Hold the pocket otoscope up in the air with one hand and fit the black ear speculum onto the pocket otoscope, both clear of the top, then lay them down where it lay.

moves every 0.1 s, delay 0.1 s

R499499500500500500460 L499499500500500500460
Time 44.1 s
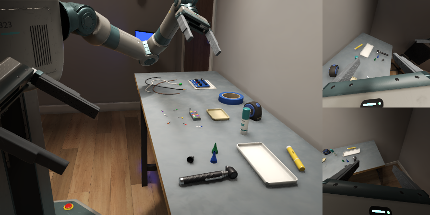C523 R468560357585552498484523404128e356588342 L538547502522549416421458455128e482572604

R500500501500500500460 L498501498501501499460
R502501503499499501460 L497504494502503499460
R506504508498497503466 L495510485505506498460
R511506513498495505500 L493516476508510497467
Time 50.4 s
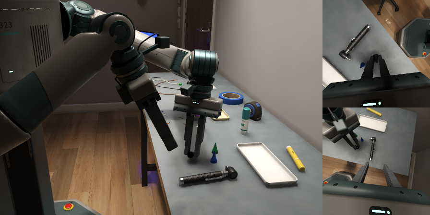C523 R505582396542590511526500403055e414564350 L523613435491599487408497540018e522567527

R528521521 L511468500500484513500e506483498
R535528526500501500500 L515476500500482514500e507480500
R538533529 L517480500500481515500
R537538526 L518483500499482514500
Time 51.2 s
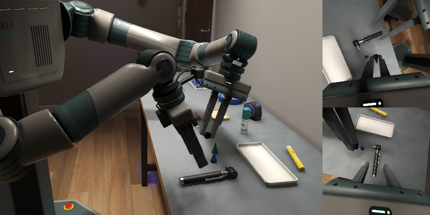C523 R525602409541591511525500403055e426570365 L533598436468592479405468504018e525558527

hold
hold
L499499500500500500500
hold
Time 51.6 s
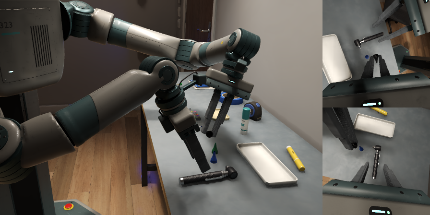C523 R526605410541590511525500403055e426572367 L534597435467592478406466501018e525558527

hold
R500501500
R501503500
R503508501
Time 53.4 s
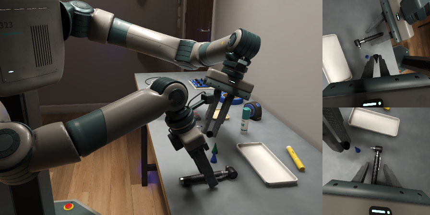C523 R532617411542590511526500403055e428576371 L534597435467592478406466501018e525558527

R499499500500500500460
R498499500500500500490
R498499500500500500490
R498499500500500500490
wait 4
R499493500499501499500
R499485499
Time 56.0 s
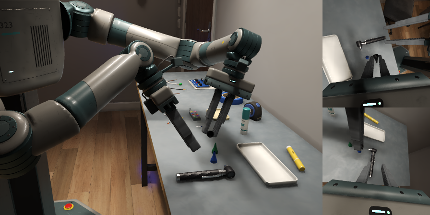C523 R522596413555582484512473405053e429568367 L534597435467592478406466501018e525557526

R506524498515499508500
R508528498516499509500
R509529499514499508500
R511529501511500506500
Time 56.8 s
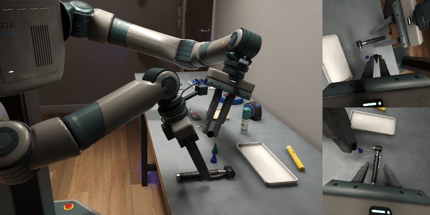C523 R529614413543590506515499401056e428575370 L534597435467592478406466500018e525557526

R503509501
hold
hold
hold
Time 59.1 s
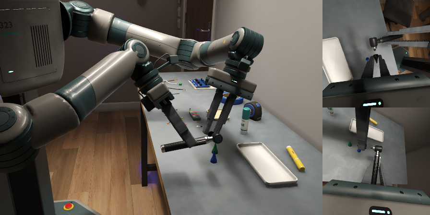C523 R520594414557579479510468406022e430564365 L534596431466592478406465500018e526557523

hold
R499498501500500499500
hold
hold
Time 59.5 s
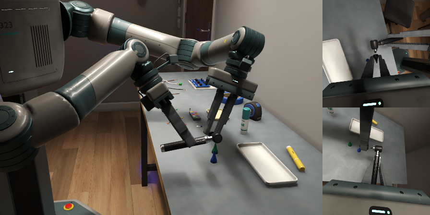C523 R520593414557579479510468406022e430563365 L535595430467592478406466499018e526556521

L499499500
L499499499
L499498497499501500500
L499497495
R498499499 L499496492498501499500
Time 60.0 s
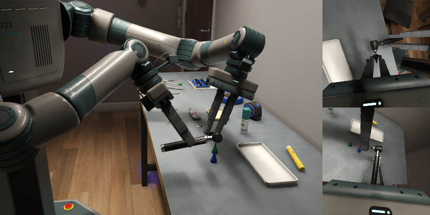C523 R520593414558579479510468406022e430563365 L535595429466591478406465500018e526556520

L499495491
L499496490
L499496491
L500497492
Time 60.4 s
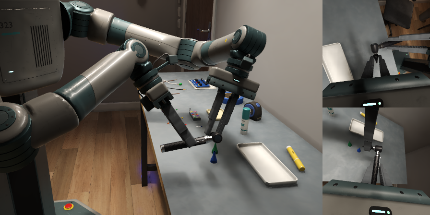C523 R520593414558579479510468406022e429563365 L535594427467591477406466501018e526556518

L500496493
L500496493
L500495492
R498499502 L499495491
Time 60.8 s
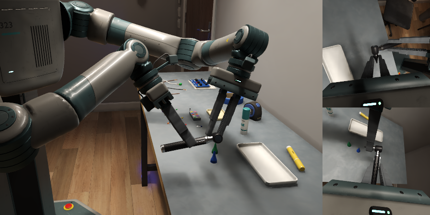C523 R520593413558579478509467406022e429563365 L535594424467591477406466501018e526555516

L499495491
L499495492
hold
hold
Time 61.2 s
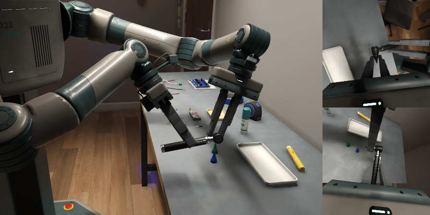C523 R520593413558578477507467406022e430563365 L536593422467592478406466501018e526554513

hold
L498499500
L498500504
L497501507
L497501508
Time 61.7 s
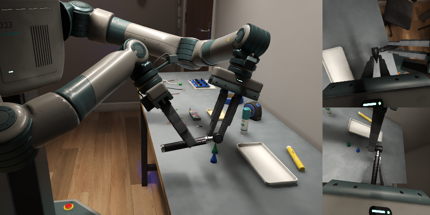C523 R520593413558579478509467406022e430563365 L535593423467592477406466501018e526554514

hold
L498500504
hold
hold
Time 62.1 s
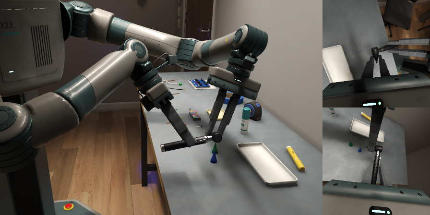C523 R520594415558579480512468406022e429563365 L535594424467591476406466501018e526555516

L499499502501500500526
hold
L499499501
hold
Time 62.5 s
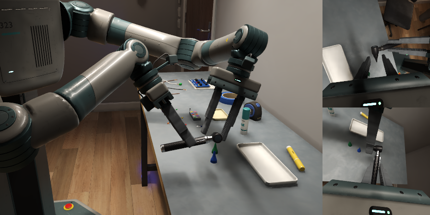C523 R520593414558579479510468406022e429563365 L535594425467591477406466501044e526555516

L498498500
L500494502
L502489506
L507479513500500498500
R499499500 L512471519500499496500e506479515
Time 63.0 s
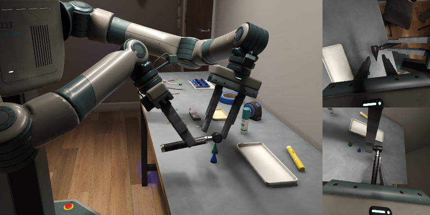C523 R520594414558579479510468406022e430563365 L536592426467591477406466501044e526554517

R501501499501499501500 L516468525499498492500e507474527
R504504499504499502500 L517471528499496488500e506476532
R509511497508497505500 L518477531499495484500e504481536
R514517496512495507500 L519481531499495481500
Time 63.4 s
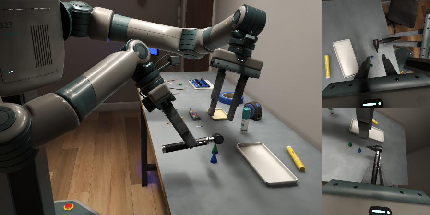C523 R521595414557580482512470405022e429563365 L542582434477594475403476498044e528547525

R519523495515494509500 L520484531499494479500
R522526494516493510500 L520484531498494479500
R520526495515494509500 L520484531498494479500
R517525496513495507500 L519483532498494479500
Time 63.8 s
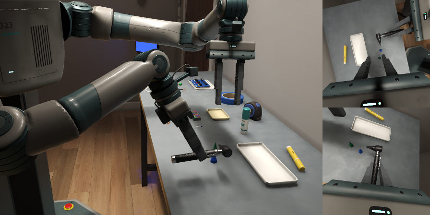C523 R528603412547588499521488403022e429565365 L549577445502596473400500492044e528542539

R511525498509497505500 L518484530499495480500
R506524498506498502500 L516485527499495482500
R501523499 L512488520499496486500
R499520499 L508491513499497490500
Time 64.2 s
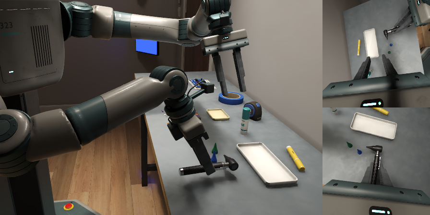C523 R532612412542590511525500403022e429568367 L555572455525593472404522485044e526540551

R499515500500500500500 L503495507
R499510500
hold
hold
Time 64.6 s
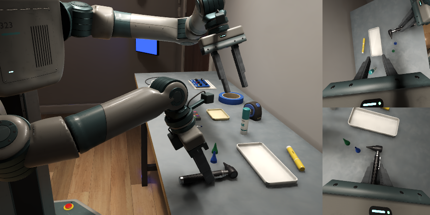C523 R532617411542590511525500403022e428571368 L557571457532590472405528483044e525539555

hold
R498500499500500500534
hold
L499498500
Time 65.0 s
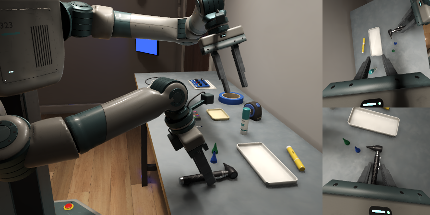C523 R532617411542590511525500403051e428571368 L557571457532591472405528483044e525539555

R499499500
R499498500
R497494500
R495488499
R491477498
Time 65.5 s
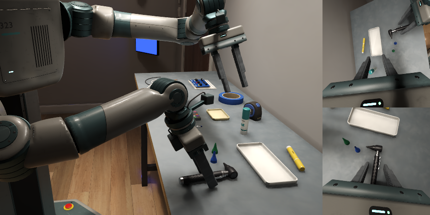C523 R532617411541590511525500403056e428571368 L557571458532591472405528483044e525539555

R487466497
R483457496
R480452495
R480452495
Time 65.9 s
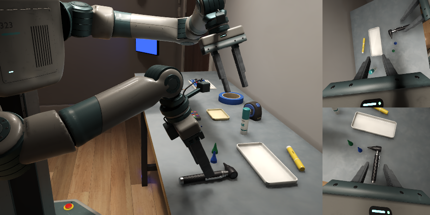C523 R529608410542590511525500403056e427567364 L557571457532591472405528483044e525539555

R482455496
R486466497
R490476498
R494487499
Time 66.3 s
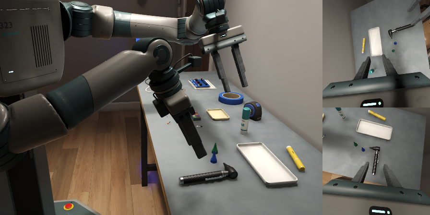C523 R523593409542590511525500403056e426560359 L557571458532591472405528483044e525539555

hold
R498498500
hold
hold
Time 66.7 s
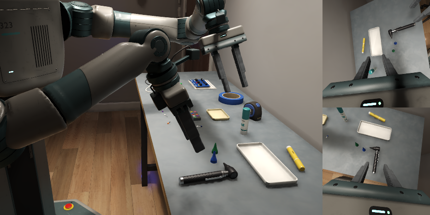C523 R522590409542590511525500403056e426559359 L557571458532591472405528483044e525539555

hold
hold
hold
hold
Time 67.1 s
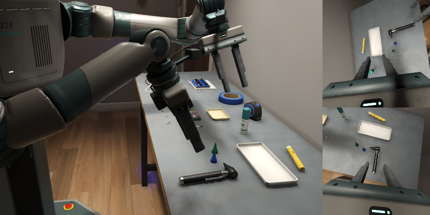C523 R522590409542590511525500403056e426559359 L557571458532591472405528483044e525539555

hold
hold
hold
hold
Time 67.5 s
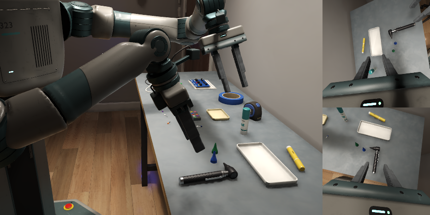C523 R522590409542590511525500403056e426559359 L557571458532591472405528483044e525539555

done
